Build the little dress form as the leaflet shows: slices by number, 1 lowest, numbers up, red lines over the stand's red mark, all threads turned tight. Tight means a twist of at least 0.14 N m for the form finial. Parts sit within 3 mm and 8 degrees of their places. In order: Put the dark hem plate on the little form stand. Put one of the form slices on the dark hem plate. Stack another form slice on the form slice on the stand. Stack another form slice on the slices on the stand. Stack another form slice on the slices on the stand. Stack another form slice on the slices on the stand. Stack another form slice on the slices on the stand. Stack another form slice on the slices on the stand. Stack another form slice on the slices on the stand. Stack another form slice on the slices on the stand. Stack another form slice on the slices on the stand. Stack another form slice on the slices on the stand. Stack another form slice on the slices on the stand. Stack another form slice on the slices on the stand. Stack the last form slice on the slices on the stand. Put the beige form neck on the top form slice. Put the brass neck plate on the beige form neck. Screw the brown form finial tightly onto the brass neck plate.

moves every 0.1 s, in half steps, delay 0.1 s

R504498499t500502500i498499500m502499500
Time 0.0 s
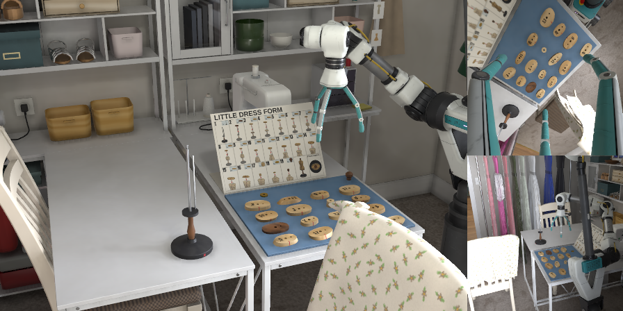C523 R572658670500600500548500412175t500404700i583548700m417548700e595601755

Rt500503499i495497500m505497500
Rt500504500i481489506m519489506
R502498499t500506500i481489505m519489505
Rt500508501i481489504m519489504
Rt500508501i481489503m519489503
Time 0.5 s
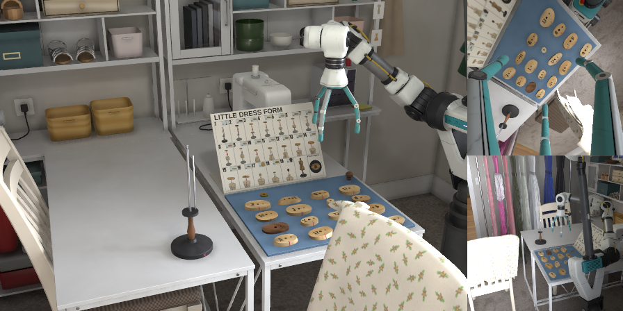C523 R572658670500600500548500412150t500409699i566538704m434538704e595601755

Rt500508501i481489502m519489502
Rt500508500i481489501m519489501
Rt500507499i481489499m519489499
Rt500507499i481489498m519489498
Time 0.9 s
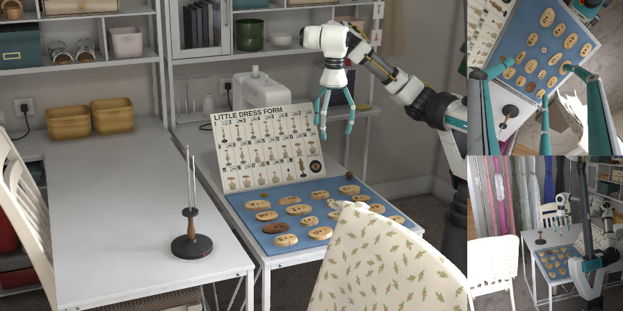C523 R572658670500600500548500412104t500421700i542524707m458524707e595601755

Rt500507499i482489497m518489497
Rt500505500i482490496m518490496
Ri486492496m514492496
Ri490495496m510495496
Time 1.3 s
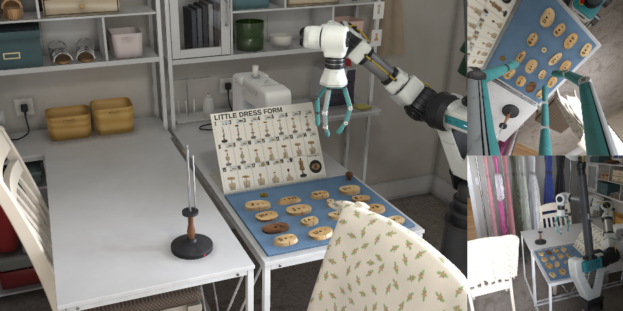C523 R572658670500600500548500412065t500430699i520511704m480511704e595601755

hold
Ri498499499m502499499
hold
R506496498
R506494498
hold
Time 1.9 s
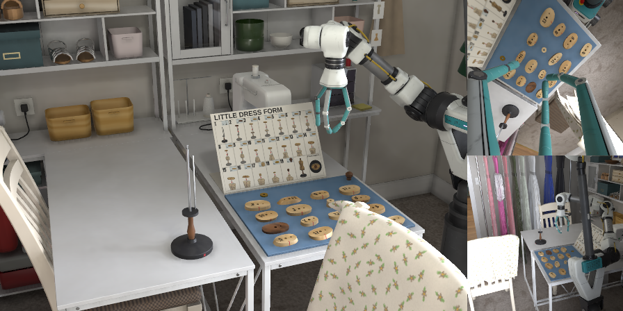C523 R572658670500600500548500412045t500431700i508505700m492505700e595601755

hold
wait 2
R504496499
R504488499e496500501
R506478501e494498499
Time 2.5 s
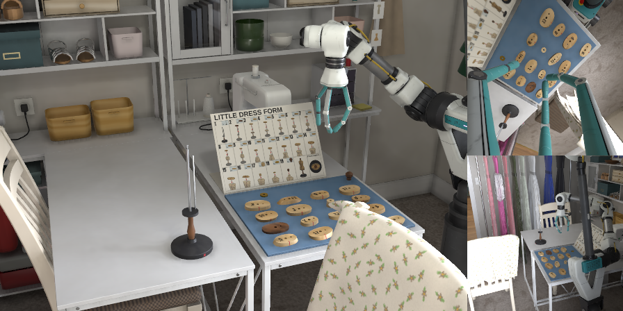C523 R572657670500600500548500412045t500431700i508505700m492505700e596601755

R506466501e498488501
R507458500499500503500e502480499
R507450500e506470498
R507442500e508464495
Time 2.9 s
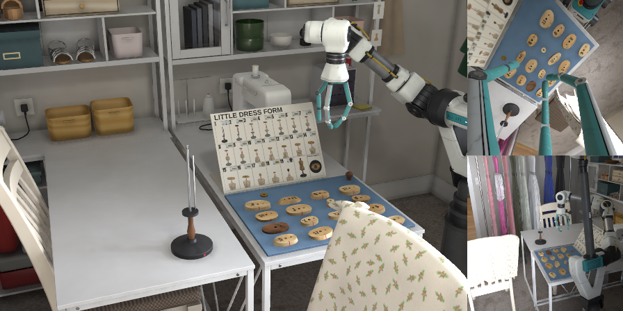C523 R573653670500600500548500412045t500431700i508505700m492505700e596599755

R504434499e510460493
R503434498e509458492
R503434501e510454493
R504436499e510452493
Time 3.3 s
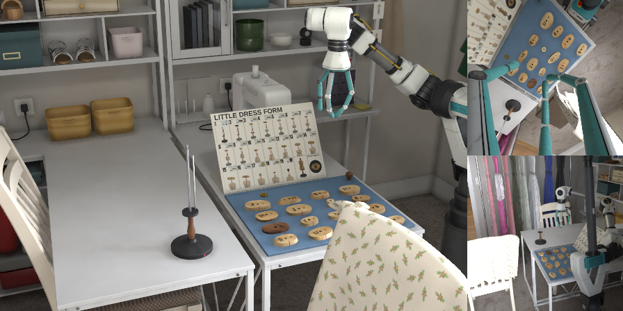C523 R573643670499600499548500412045t500431700i508505700m492505700e598592754

R503434498e513450494
R503440498e510452493
R502440499e510452493
R502444499e508454495
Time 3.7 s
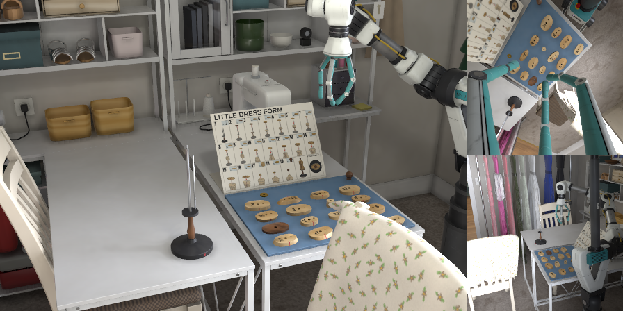C523 R573633670499600499548500412045t500431700i508505700m492505700e600584753

R502446499e508454495
R502444499e508454495
R502444499e507456496
R502444499e507456496
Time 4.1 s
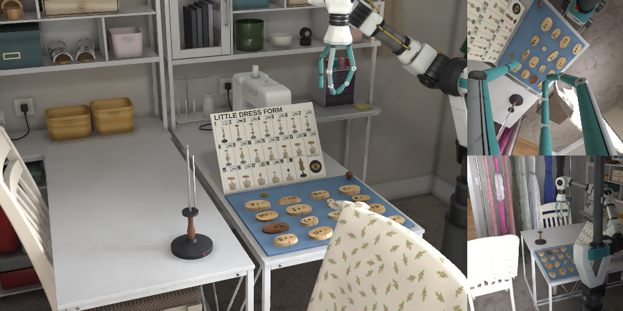C523 R573626670499600500548500412045t500431700i508505700m492505700e602576752

R503450498e505458497
R503450498e504458495
R503450498e502458496
R503446498500500500500e502456496
